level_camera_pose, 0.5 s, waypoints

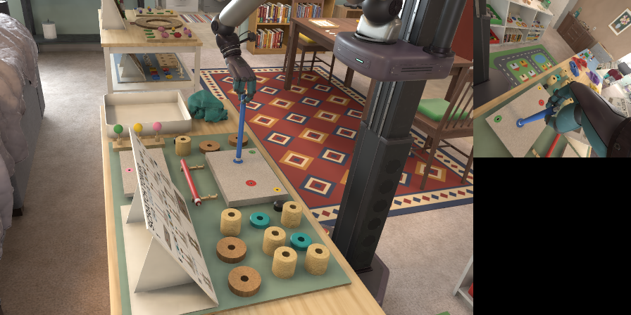R 60 493 1206, 0 100 0, 61 0 -79, 10, tips 14 33 124, 23 59 125, 6 58 125, -10 43 56, -22 42 51. Base. Camera 773, 4 51 86, 100 -8 0
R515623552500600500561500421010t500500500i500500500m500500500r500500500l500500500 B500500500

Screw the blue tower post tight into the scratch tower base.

R515623552500600500442500419000t502512496i499495499m500495498l501499500
